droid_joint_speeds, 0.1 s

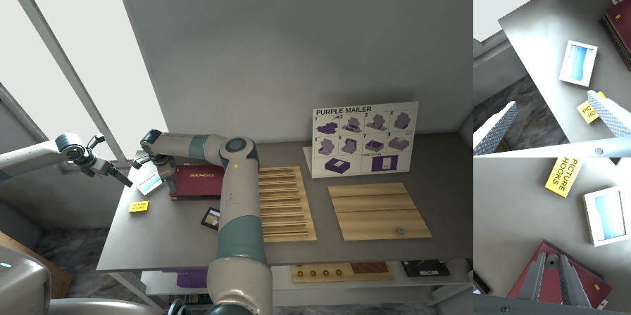R joints 85 7 -99 74 88 -79 -44, 657 38 62, 0 0 -100, 93 37 0, 25. L joints 91 47 -101 101 81 -68 -148, 671 263 112, 23 -10 -97, -39 -92 0, 128. Torso joints 731. Base. Camera 32 -274 907, 67 4 -74, -2 -100 -6

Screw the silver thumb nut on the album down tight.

[-0.01, 0.00, 0.01, 0.01, -0.03, 0.00, 2.02, 1.00, 0.00, 0.00, 0.00, 0.00, 0.00, 0.00, 0.00, 0.00, 0.001, 0.000, 0.000, 0.00]
